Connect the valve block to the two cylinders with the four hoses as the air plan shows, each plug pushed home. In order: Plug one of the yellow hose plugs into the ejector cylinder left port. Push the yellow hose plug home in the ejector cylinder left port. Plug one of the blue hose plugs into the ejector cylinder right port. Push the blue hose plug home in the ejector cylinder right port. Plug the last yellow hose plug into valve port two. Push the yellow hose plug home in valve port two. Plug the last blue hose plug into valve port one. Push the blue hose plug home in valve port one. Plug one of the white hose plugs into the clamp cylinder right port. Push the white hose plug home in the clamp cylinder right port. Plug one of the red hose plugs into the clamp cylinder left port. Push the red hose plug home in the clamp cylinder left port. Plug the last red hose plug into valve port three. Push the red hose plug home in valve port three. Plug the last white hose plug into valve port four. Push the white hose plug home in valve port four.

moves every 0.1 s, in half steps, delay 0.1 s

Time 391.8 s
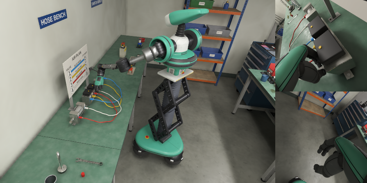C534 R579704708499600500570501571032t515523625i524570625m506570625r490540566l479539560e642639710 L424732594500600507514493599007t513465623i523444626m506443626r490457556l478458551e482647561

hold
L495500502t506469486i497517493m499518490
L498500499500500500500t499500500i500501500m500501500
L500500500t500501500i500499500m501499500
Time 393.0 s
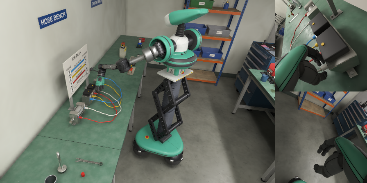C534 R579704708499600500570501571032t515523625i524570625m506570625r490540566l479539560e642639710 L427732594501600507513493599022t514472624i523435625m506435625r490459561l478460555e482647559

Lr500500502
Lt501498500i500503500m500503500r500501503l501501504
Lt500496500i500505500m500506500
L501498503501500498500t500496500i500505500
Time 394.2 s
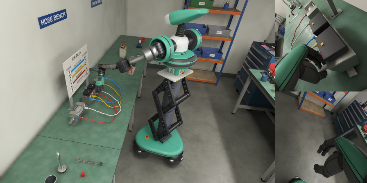C534 R579704708499600500570501571032t515523625i524570625m506570625r490540566l479539560e642639710 L427732594504600507512493599010t515469625i524441625m507447627r490459566l479461560e482647560

L485498508t506456476i496523490m497522484r500500497l501500497
L480496508t510444459i494530483m496530476l501500497
L476496508i495530483r500500497l501499497
L473496509r500500497l501499497
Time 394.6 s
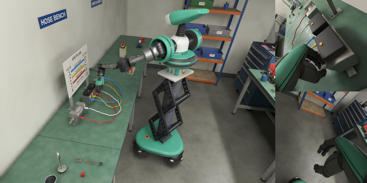C534 R580704707499600500570501571032t515523625i524570625m506570625r490540566l479539560e642639710 L426732595505600507512493599004t514465623i522442625m506449626r490459563l479461557e483648563

L471496512i494531483m497529478
L473496513t511448460i494532482m496530477r500500497l500500498
L471496512
L468496515t512447461m496531477r500499497l500500498
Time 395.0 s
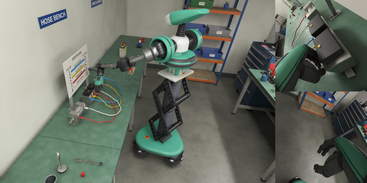C534 R580703707499600500570501571032t515523625i524570625m506570625r490540566l479539560e642639710 L425732595505600506512493599003t513463623i523441626m506449626r490459560l479460554e482648565

L494506504500500500500
L495506502500500500500
Lt511447460i493533482r500499498l500499499
hold
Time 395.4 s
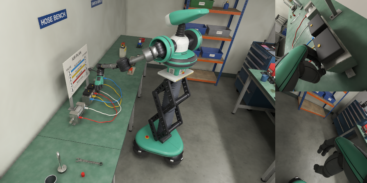C534 R579704708499600500570501571032t515523625i524570625m506570625r490540566l479539560e642639710 L425732595506600505511494599003t514463623i524442625m506449626r490459558l479460552e482648565

hold
Lr500499499l500499499
hold
L495504504
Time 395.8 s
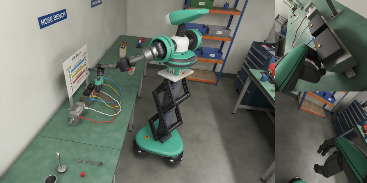C534 R580704708499600500570501571032t515523625i524570625m506570625r490540566l479539560e642639710 L425732594506600505511494599003t514464623i524442626m506449626r490457556l478459551e482648565

L503504504
L505504503
L505504503
hold
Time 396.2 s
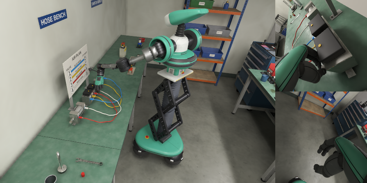C534 R579704708499600500570501571032t515523625i524570625m506570625r490540566l479539560e642639710 L425732594505600505511494599003t515464623i525442626m507449626r490457556l478458551e482648563

hold
L500498500500500500500
hold
L502500501
L502500501
L500498500
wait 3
Lt510447462i492532482m495531477
Lt508452469i493527486m496525482r500500501l500500501
Lt504475489i497510495m499505493r500503503l501501503
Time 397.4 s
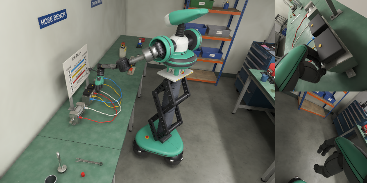C534 R579704708499600500570501571032t515523625i524570625m506570625r490540566l479539560e642639710 L425732594505600505511494599003t515464623i525442626m507450626r490457556l478458551e482648563

Lt501505500i500492499m500485498r500503506l501502507
Lt500513501i501488499m501481499r500501505l500502505
Lt500516502i500488500m500483499r500500504
L501500498i499493500m499491500r500500502l500500502
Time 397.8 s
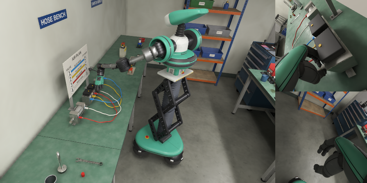C534 R579704708499600500570501571032t515523625i524570625m506570625r490540566l479539560e642639710 L425731594505600505511494599016t515467623i525436625m507437625r490460561l479460557e482648563

Lt500503500i498498500m499498500r500500502
Lt500499500i499501500m499502501r500500502l501500502
L502492501r500500502
L502482501501500498500m500501500r500500502
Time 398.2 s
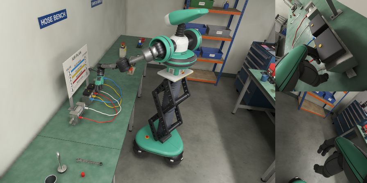C534 R579704708499600500570501571032t515523625i524570625m506570625r490540566l479539560e642639710 L425732594505600505511494599034t515478624i523429625m506429625r490460564l478461559e482648563

L510468498
L523456494
L547448495500508500500
L575446498499518502500
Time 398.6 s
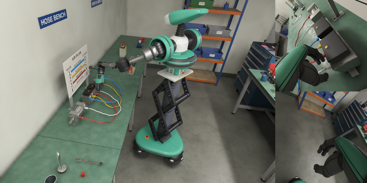C534 R579704708499600500570501571032t515523625i524570625m506570625r490540566l479539560e642639710 L428725594506600506511494599032t515477625i524430625m506430625r490460566l479461559e482645557

L593452503499526502500
L603460510499530502500
L604468520496534503500
L604472524496536503500
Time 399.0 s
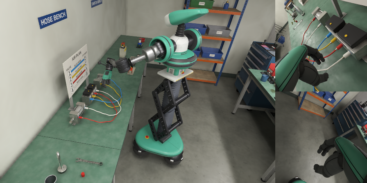C534 R579704708499600500570501571032t515523625i524570625m506570625r490540566l479539560e642639710 L446715594504600505528494596032t515477625i524430625m506430625r490460566l479461559e483639543

L603474531497536501500
L600472533499536502500e499498502
L594474535499532502500e495502513
L587474536497526501500
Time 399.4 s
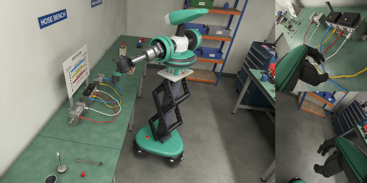C534 R579704708499600500570501571032t515523625i524570625m506570625r490540566l479539560e642639710 L468709600502600502553497585032t515477625i524430625m506430625r490460566l479461559e484638539

L573478533498516499500e491508531
L553482527e483490536
L530490516500502500500e485482528
L511496505
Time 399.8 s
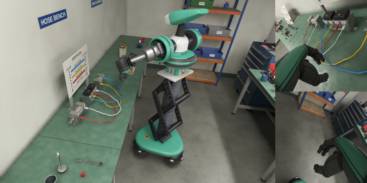C534 R579704708499600500570501571032t515523625i524570625m506570625r490540566l479539560e642639710 L484704607501600501564498577032t515477625i524430625m506430625r490460566l479461559e481639546

hold
hold
L500500500
hold
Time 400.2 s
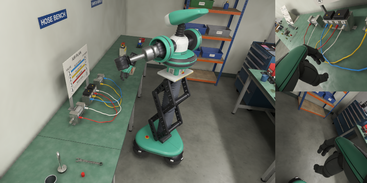C534 R579704708499600500570501571032t515523625i524570625m506570625r490540566l479539560e642639710 L485703607501600501564499577032t515477625i524430625m506430625r490460566l479461559e481637547

hold
hold
hold
hold
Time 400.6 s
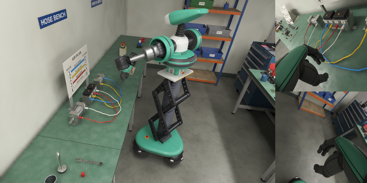C534 R579704708499600500570501571032t515523625i524570625m506570625r490540566l479539560e642639710 L485703607501600501564499577032t515477625i524430625m506430625r490460566l479461559e481637547

hold
hold
hold
